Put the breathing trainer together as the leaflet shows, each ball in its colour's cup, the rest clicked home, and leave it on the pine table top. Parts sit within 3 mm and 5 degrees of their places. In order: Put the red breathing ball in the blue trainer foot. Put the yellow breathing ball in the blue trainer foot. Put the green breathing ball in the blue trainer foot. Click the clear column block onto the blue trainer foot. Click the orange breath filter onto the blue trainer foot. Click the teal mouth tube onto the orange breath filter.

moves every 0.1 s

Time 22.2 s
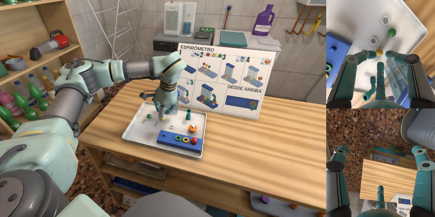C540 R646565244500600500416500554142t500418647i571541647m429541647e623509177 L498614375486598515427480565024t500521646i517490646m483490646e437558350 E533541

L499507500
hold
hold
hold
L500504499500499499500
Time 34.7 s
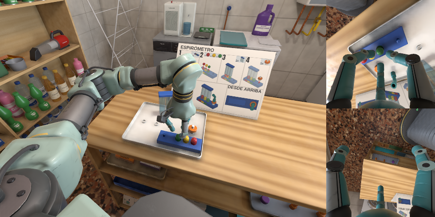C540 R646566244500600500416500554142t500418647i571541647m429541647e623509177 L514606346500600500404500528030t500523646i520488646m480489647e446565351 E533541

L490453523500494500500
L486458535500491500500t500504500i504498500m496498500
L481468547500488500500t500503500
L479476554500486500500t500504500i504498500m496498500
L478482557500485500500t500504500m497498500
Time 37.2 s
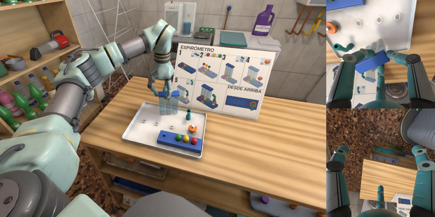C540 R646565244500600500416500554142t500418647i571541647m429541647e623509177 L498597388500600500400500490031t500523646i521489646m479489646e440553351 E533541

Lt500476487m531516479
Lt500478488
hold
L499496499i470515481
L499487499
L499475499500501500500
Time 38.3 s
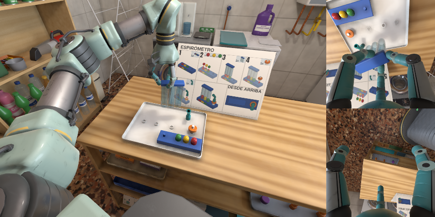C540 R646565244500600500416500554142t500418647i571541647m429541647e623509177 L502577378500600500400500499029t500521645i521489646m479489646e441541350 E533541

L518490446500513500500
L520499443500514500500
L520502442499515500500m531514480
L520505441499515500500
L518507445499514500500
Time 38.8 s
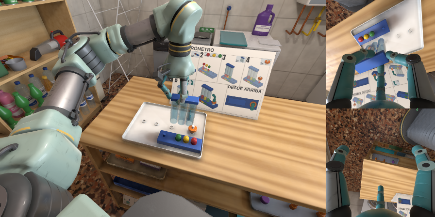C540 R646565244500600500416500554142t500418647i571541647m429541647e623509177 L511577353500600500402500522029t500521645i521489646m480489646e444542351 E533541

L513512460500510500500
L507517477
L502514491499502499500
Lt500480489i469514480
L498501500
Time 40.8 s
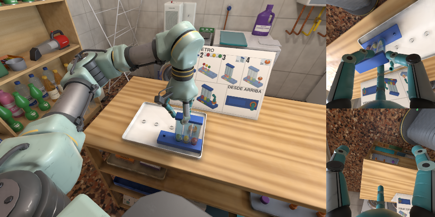C540 R646566244500600500416500554142t500418647i571541647m429541647e623509177 L514590345504600499404504528029t500521644i521488646m480489646e445552352 E533541

L499511499
L498510499
L498511500
L499514500
L500514500t500479490i471516482m530517481
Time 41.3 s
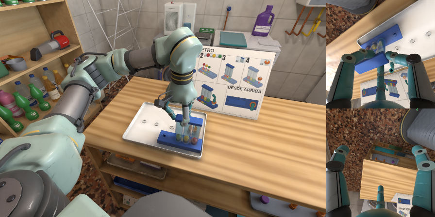C540 R646566244500600500416500554142t500418647i571541647m429541647e623509178 L514592346505600500404505528029t500521644i521488645m480489645e445555353 E533541

L499512500
L499507500
L499502500
L499498500
L499494500
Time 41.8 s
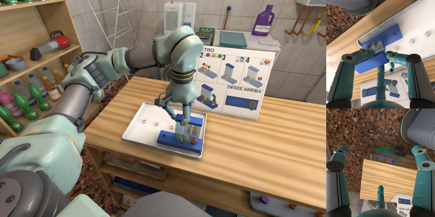C540 R646566244500600500416500554142t500418647i571541647m429541647e623509178 L514592345504600499404504528029t500521644i521489645m479489645e445554352 E533541

L498494499
hold
hold
hold
hold
hold
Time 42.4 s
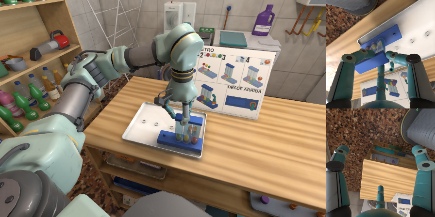C540 R646566244500600500416500554142t500418647i571541647m429541647e623509177 L514591345504600499404504528029t500521645i521488645m479489645e445553352 E533541

L500488500
L502476499500501499500
L514467498500504499500
L527466497500508500500
L543476496500512500500
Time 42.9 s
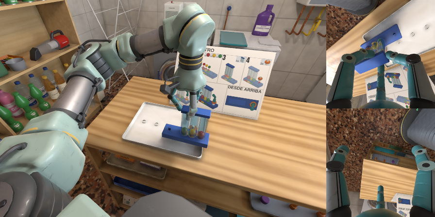C540 R646565244500600500416500554142t500418647i571541647m429541647e623509177 L520580345504600498406504534029t500521645i521488645m479489645e451546352 E533541

L552487496501514500500
L558496495501516500500
L559498495501516500500
L558499494501516500500
L557499495501516499500
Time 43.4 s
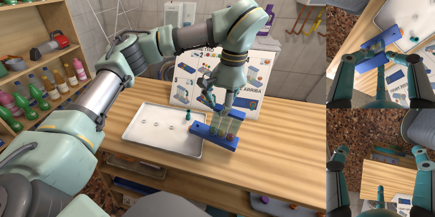C540 R646566244500600500416500554142t500418647i571541647m429541647e623509177 L546579343502600498417503556029t500521645i521488645m479489645e475540349 E533541

L557500495501516499500
L555503495501515499500
L546515496501513500500
L534527497501510500500
L519533498
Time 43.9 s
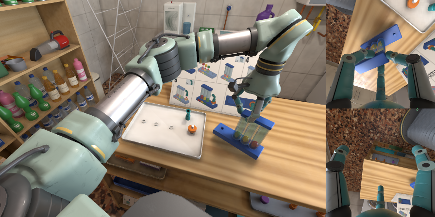C540 R646566244500600500416500554142t500418647i571541647m429541647e622509177 L568585341501600499431502572029t500521645i521488645m479489645e497539342 E533541

L507529499500502499500
L500518500
hold
hold
hold
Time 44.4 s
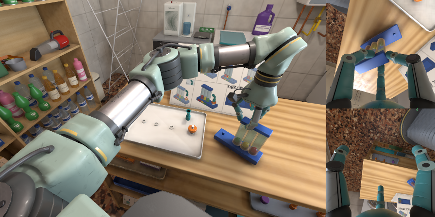C540 R646566244500600500416500554142t500418647i571541647m429541647e623509177 L569592341502600499431502572029t500521645i521488645m479489645e498545341 E533541

L499498499
hold
hold
L497500499500500499500
L497502499t500484492i478513488m524512487
Lt500494498i492505497m509505497
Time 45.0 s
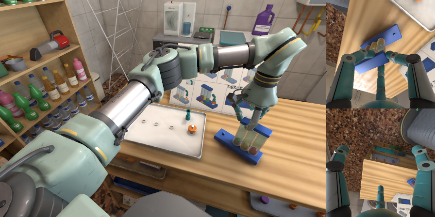C540 R646566244500600500416500554142t500418647i571541647m429541647e622509177 L569592341503600499431503572030t500521645i521488645m479489645e498546342 E533541

L498500500t500501500i501500500m499500500
Lt500502500i501499500m498499500
Lt500503500i502499500m498499500
Lt500504500i503498500m497498500
Lt500507501i506496500m495496500
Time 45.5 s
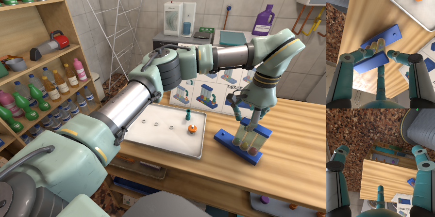C540 R646566244500600500416500554142t500418647i571541647m429541647e623509177 L569593341503600499431503572037t500525645i524487646m476487646e498546342 E533541

Lt500507501i504497501
hold
hold
L498497499
L498486500t500501500
L495475501t500498500i498501500m502501500
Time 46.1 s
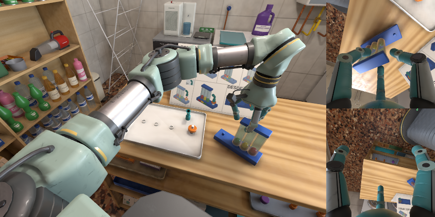C540 R646566244500600500416500554142t500418647i571541647m429541647e623509177 L569592341503600498431503572049t500532646i528484646m472484646e498545342 E533541

L482474507t500494499i492504498m507504498
L466484513501500500500t500498500i497501500m502501500
L453499520e461505518
L449509522500500501500t500494498i492505497m508504498e457512518
L448516522t500498501i498501501m501501501
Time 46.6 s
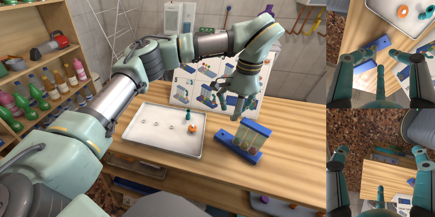C540 R646565244500600500416500554142t500418647i571541647m429541647e623509177 L555587348503600500431502572039t500528646i523486646m476486646e484543347 E533541

L449517522500500502500t500493501i498502501m502501501
L450521521t500498502i499501502m501501502
L452526520501499501500t500496500i497502500m503502500
L460535516t500497500i497502500m504502500
L471543512t500493498i493504497m507504497
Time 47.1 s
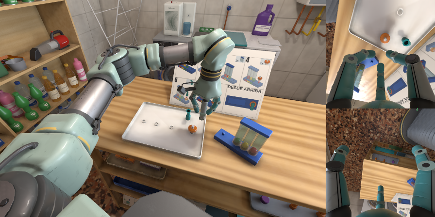C540 R646566244500600500416500554142t500418647i571541647m429541647e623509177 L535596356501600500431501572029t500522647i519489647m480488647e463550352 E533541

L484543506500500501500t500488495i486508493m514508493
L492536503t500501500i500500501m501500500
L497522500
hold
Lt500502501m497498502
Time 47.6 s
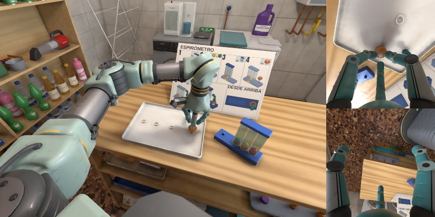C540 R646565244500600500416500554142t500418647i571541647m429541647e623509177 L530612359500600500430500572022t500520646i516491647m484490646e459559352 E533541

hold
Li501499500
L499500500
L499506500
L499512500t500496500i496503500m504502500
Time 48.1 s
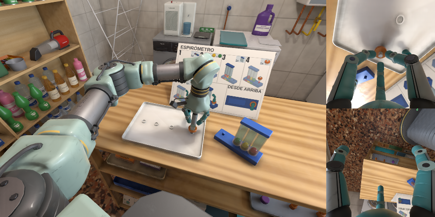C540 R646565244500600500416500554142t500418647i571541647m429541647e623509177 L530613359500600500430500572025t500520646i518490647m482490647e460560352 E533541

L499512499i495503500m504503500
L499507499t500495500i495503500m504503500
Lt500495500i495503499m505503500
Lt500496500i495503500m505503500
Lt500495500i495503500m505503500
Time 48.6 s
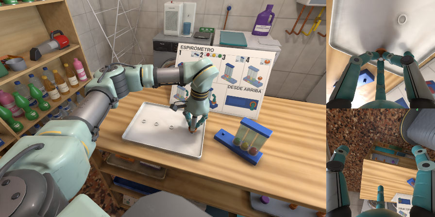C540 R646565244500600500416500554142t500418647i571541647m429541647e623509177 L530616359500600500430500572011t500514647i511494647m488493647e460562352 E533541

Lt500501500i495502500m505503500
Lt500499499i498501499m502501499
Lt500491495i489506493m511506493
Lt500482490i480511485m520511485
L498498500t500478487i474514480m526515480
L498489500t500479488i476514481m524515481
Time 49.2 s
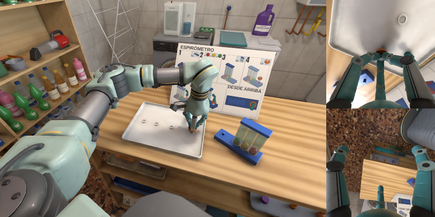C540 R646565244500600500416500554142t500418647i571541647m429541647e623509177 L530616359500600500430500572005t500512646i508495646m492494646e460562352 E533541

L501478499
L516472495
L532474491500501500500
L547479487
L552484486
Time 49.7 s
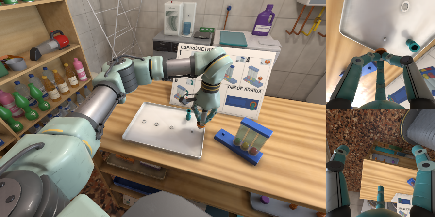C540 R646565244500600500416500554142t500418647i571541647m429541647e623509177 L540607356500600500431500572004t500512646i508495646m492494646e470555352 E533541

L554487486500501500500
L549491487
L535501490
L519511494
L505512498
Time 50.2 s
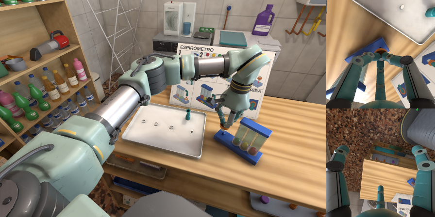C540 R646566244500600500416500554142t500418647i571541647m429541647e622509177 L559605352499600500432500573004t500512646i508495646m492494646e489553347 E533541

L500506500
Li477515482m523517481
hold
hold
L499503499
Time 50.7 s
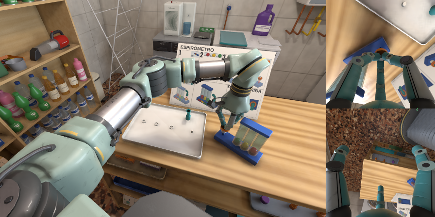C540 R646565244500600500416500554142t500418647i571541647m429541647e623509177 L560607352500600500431500573004t500512646i507496646m491495646e489554346 E533541

L500507499
L499510499
L499510499
L498509499
L499509499
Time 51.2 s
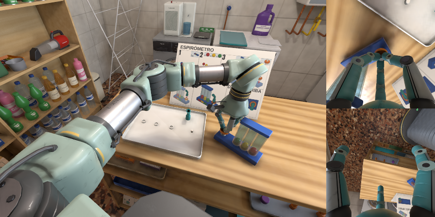C540 R646565244500600500416500554142t500418647i571541647m429541647e623509177 L560611351500600500432500573004t500512646i508496646m491495646e489557346 E533541

L499509500
L499512500
hold
Li476514481m524515481
L499507500
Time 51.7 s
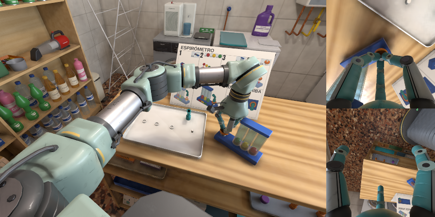C540 R646565244500600500416500554142t500418647i571541647m429541647e623509178 L560612352500600501431500573004t500512646i508496646m492495646e490558347 E533541

L499503500
L499499500
L499496500
hold
L498496499
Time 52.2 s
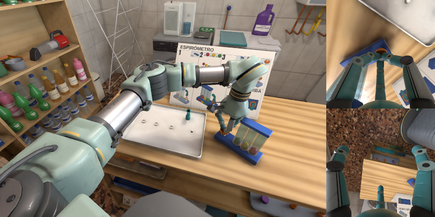C540 R646566244500600500416500554142t500418647i571541647m429541647e622509177 L560611351500600500432500573004t500512646i507495646m492494646e489557346 E533541

hold
hold
hold
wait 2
L498499499
L498501499t500485492i481511487m519512487
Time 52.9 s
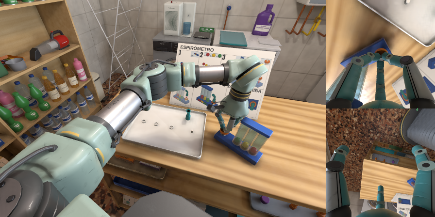C540 R646565244500600500416500554142t500418647i571541647m429541647e623509177 L560611351500600500432500573004t500512646i507495646m492494646e489557346 E533541

Lt500495497i493504496m507504496
Lt500501500i501500500m499500500
Lt500502500i502499500m498499500
Lt500503500i502498500m498498500
Lt500504500i503498500m497498500
Lt500506500i507496500m494497500
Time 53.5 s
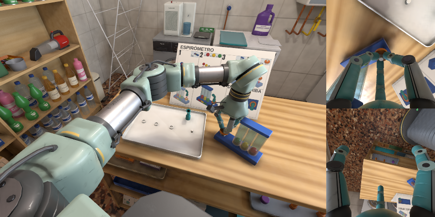C540 R646565244500600500416500554142t500418647i571541647m429541647e623509177 L560612351500600500432500573011t500516646i510494646m489493646e489557346 E533541

Li508496500m492497500
Lt500504501i505497501
Lt500500501i502499501m496498501
L499497500m499500501
L498487500500501500500t500499500m501500501
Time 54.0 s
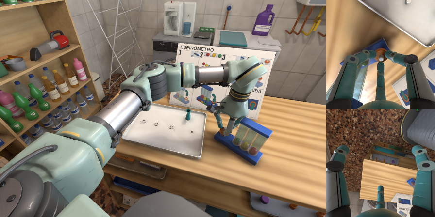C540 R646565244500600500416500554142t500418647i571541647m429541647e623509177 L560612351500600500432500573024t500520647i517490647m482489647e489557346 E533541

L497476501500504500500
L493475504500514499500e497486502
L488481508500526499500t500503500i503499500m498499500
L484489512500534500500
L483494513500537500500t500502500
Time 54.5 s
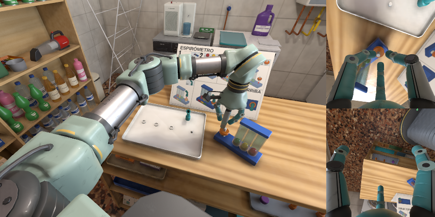C540 R646566244500600500416500554142t500418647i571541647m429541647e623510177 L557604354500600500453500588027t500522647i518490647m481489647e486552347 E533541

L483496513500538500500
L484496513500538500500t500503500i503498500m498499500
L483496513500538500500
L483496513500537500500
L483496513500537500500
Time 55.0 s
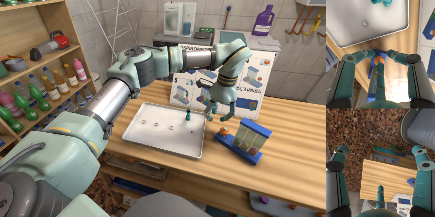C540 R646566244500600500416500554142t500418647i571541647m429541647e623510177 L550603359500600500505500600033t500525647i521488647m479488647e480547349 E533541

L483496512500537500500t500503500i502498500m497498500
L483496513501538500500
L483496513501538499500i502499500
L483496513500538500500
L483496513500537500500t500503500i503499500m497498500
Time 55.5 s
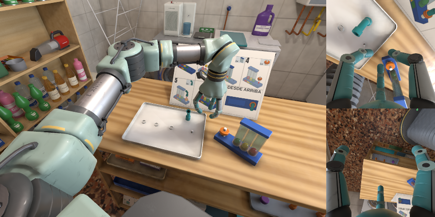C540 R646566244500600500416500554142t500418647i571541647m429541647e623510177 L543602366500600500564500577039t500528647i524486647m476486647e473543350 E533541

L484496512500537500500
L484496513500537500500
L484495512500538500500
L483496513500538500500t500503500i503498500m497499500
L483496513500538499500t500504500i504497500m496498500e491499501
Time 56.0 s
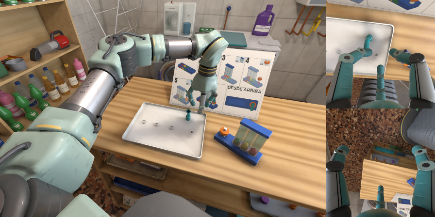C540 R646566244500600500416500554142t500418647i571541647m429541647e623510177 L536600372500600500596500528046t500531647i527485647m473484647e468540351 E533541

L483496513500537500500t500503500i503498500m497499500
L483496512500537500500
L484497512500536500500t500501500i501499500m499499500
L486503510500530500500
L490510507500522500500
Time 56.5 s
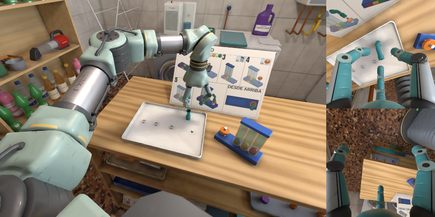C540 R646565244500600500416500554142t500418647i571541647m429541647e623509177 L529599378500600500596500472053t500535647i530482647m470483647e464538351 E533541

L494510503500512500500
L497505501
hold
hold
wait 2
L498509500
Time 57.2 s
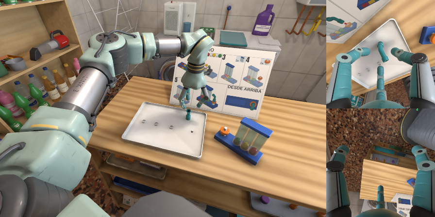C540 R646565244500600500416500554142t500418647i571541647m429541647e623509177 L528602379500600500593500463054t500535647i530482647m470482647e463539351 E533541

L498520500
L498530499
L499532499t500499499i499501499m502501499
L499528499501501499500t500494499i494504498m507504498
L499522500t500496500i497502500m504502500
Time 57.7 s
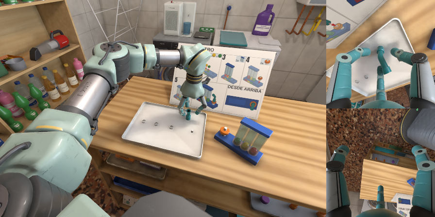C540 R646565244500600500416500554142t500418647i571541647m429541647e623509177 L528614379500600500593500462050t500533646i529483646m472484646e463546352 E533541

L498516500t500495499i494504499m506504498
L498512499500500500500t500488496i485509495m515509494
L498510499t500499500i499501500m501501500
L499509499t500493499i492504498m508505498
L499506500t500502502i503498503m496498503
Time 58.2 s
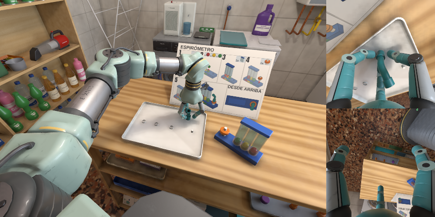C540 R646565244500600500416500554142t500418647i571541647m429541647e623509177 L528620379500600500592500462030t500525645i520489645m481489644e463550352 E533541

L499504499t500492501i494504502m505503502
Lt500492501i494504502m506503502
L499500499t500490501i492504501m507504501
Lt500492496i488507493m512507494
Lt500484490i477513484m522513484
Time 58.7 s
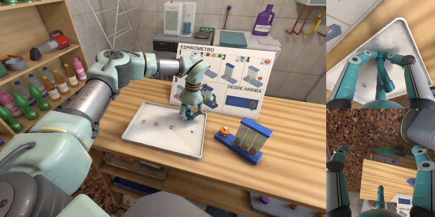C540 R646565244500600500416500554142t500418647i571541647m429541647e623509177 L528621379500600500592500462017t500517647i514492647m485492647e463550352 E533541

Lt500479486i472517477m528516477
Lt500478487
Lt500478487i472516478m528514479
hold
hold
L499496499
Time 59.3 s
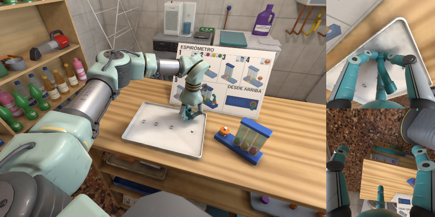C540 R646565244500600500416500554142t500418647i571541647m429541647e623509177 L528621379500600500592500462014t500516645i513493645m487494645e463551352 E533541

L499487499
L500477498500497500500
L504474495500487500500
L509478490500475500500
L513485487500467500500
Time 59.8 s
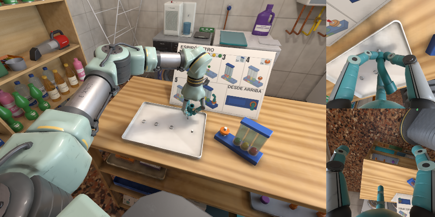C540 R646565244500600500416500554142t500418647i571541647m429541647e623509177 L529614378500600500596500471014t500516645i513493645m487494645e464546352 E533541

L514489486500464500500m528513480
L514492487500463500500
L514493486500463500500
L514493486500463500500
L514492486500463499500
